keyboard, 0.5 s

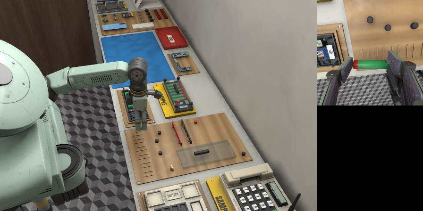R -72 870 884, 0 100 -1, 14 -1 -99, 63. Base. Camera 1783, 0 67 75, 100 0 0

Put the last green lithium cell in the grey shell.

> a15 f1 w87 e40 x11
